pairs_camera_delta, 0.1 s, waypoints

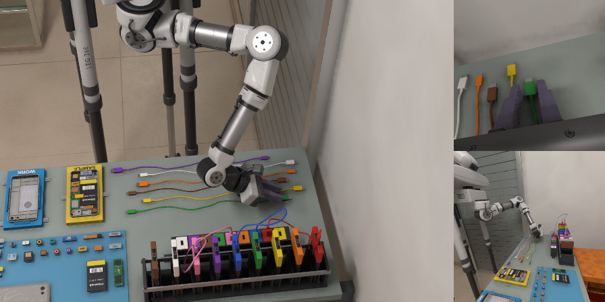R 142 117 1974, 82 28 51, 13 77 -63, 23. Base. Camera 1624, 3 -64 -77

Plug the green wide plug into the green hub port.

position x=+13 y=+6 z=+14 rotation rx=-0.2 ry=+0.1 rz=-0.1 | base forward=+0 left=+0 turn_left=-0.1
